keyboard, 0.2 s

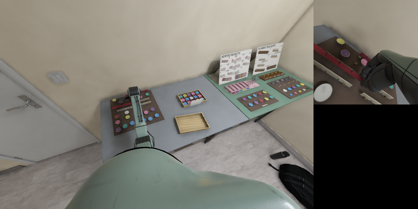R -213 726 603, 0 100 0, -35 0 94, 0, tips 20 48 148, 31 64 150, 8 63 150, -13 49 73. Base. Head -20 52. Camera 1635, 0 79 62, 100 0 0

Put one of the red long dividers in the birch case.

> d16 r17 s4 ring 0 0 -2
